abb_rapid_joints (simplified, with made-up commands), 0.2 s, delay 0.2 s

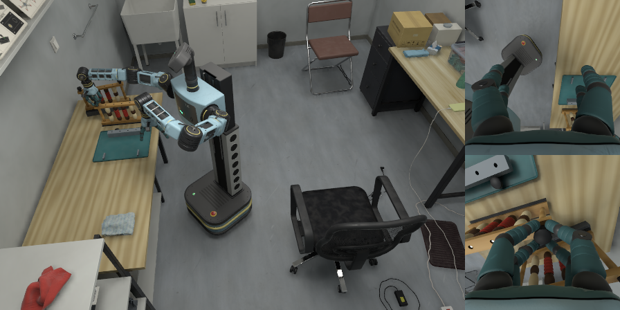R joints 63 74 -44 46 -110 100 -161, 407 -679 968, 0 0 -100, 62 -79 0, 7, tips 18 -11 131, 19 12 131, -19 13 131, -19 -12 131. L joints 114 27 -82 109 -63 100 50, 349 36 1126, 0 0 -100, 81 -59 0, 112, tips 19 66 131, 19 -66 131, -19 -66 131, -19 66 131. Torso joints 685. Base. Camera 784 1250 2262, -41 -54 -74, -76 65 -5
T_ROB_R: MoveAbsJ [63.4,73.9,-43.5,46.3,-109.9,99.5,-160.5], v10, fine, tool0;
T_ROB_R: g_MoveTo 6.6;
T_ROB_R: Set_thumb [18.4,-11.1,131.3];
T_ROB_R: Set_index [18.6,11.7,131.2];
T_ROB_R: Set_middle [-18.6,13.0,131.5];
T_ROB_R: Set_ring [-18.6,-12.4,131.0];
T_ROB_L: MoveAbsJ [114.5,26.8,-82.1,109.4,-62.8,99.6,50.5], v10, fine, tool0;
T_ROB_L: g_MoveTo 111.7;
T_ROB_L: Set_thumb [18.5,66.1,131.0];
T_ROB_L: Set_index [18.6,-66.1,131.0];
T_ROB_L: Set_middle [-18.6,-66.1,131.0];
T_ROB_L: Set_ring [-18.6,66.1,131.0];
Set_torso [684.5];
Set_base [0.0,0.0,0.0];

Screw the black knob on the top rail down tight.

T_ROB_R: MoveAbsJ [62.8,73.5,-42.2,46.0,-110.7,99.9,-125.1], v30, fine, tool0;
T_ROB_R: g_MoveTo 0.0;
T_ROB_R: Set_thumb [18.4,-6.3,130.8];
T_ROB_R: Set_index [18.6,6.1,129.7];
T_ROB_R: Set_middle [-18.6,9.9,130.1];
T_ROB_R: Set_ring [-18.6,-6.7,130.3];
T_ROB_L: MoveAbsJ [114.5,26.7,-82.1,109.4,-62.8,99.6,50.5], v10, fine, tool0;
